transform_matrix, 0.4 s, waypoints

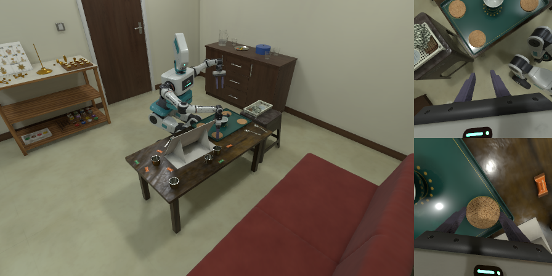R 567 -204 21, 0 0 -100, 44 -90 0, 98. L 335 329 218, 18 -19 -97, -71 -71 0, 45. Base. Camera 1249 -1794 1245, -36 72 -59, 89 46 2
right matrix: 0.899 0.437 -0.004 0.567 0.437 -0.899 -0.002 -0.204 -0.005 0.000 -1.000 0.021; gripper: 0.098
left matrix: 0.682 -0.708 0.185 0.335 -0.683 -0.707 -0.186 0.329 0.262 0.001 -0.965 0.218; gripper: 0.045
base: 0.000 0.000 0.000

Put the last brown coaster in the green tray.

right matrix: 0.899 0.437 -0.002 0.567 0.437 -0.899 -0.001 -0.206 -0.003 0.000 -1.000 0.017; gripper: 0.113
left matrix: 0.682 -0.708 0.184 0.335 -0.683 -0.707 -0.186 0.329 0.262 0.001 -0.965 0.218
